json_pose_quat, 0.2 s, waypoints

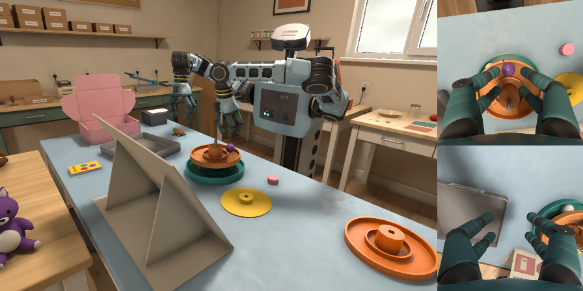R 490 -233 172, 9 5 -99, -44 90 1, 52, tips 19 -34 131, 19 34 131, -19 34 131, -19 -34 131. L 443 16 152, -19 3 -98, 15 99 0, 30, tips 19 23 131, 19 -23 131, -19 -23 131, -19 23 131. Base. Camera 1081 627 438, -64 -67 -37, -73 68 2
{"right": {"position": [0.490, -0.233, 0.172], "rotation": [0.050, -0.224, 0.973, 0.014], "gripper": 0.052, "thumb": [0.019, -0.034, 0.131], "index": [0.019, 0.034, 0.131], "middle": [-0.019, 0.034, 0.131], "ring": [-0.019, -0.034, 0.131]}, "left": {"position": [0.443, 0.016, 0.152], "rotation": [0.098, -0.077, -0.992, -0.010], "gripper": 0.030, "thumb": [0.019, 0.023, 0.131], "index": [0.019, -0.023, 0.131], "middle": [-0.019, -0.023, 0.131], "ring": [-0.019, 0.023, 0.131]}, "base": [0.000, 0.000, 0.000]}

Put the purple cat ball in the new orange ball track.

{"right": {"position": [0.490, -0.238, 0.169], "rotation": [0.048, -0.224, 0.973, 0.011]}, "left": {"position": [0.445, 0.014, 0.119], "rotation": [0.118, -0.079, -0.990, -0.012], "gripper": 0.031, "thumb": [0.019, 0.024, 0.131], "index": [0.019, -0.024, 0.130], "ring": [-0.019, 0.024, 0.131]}}
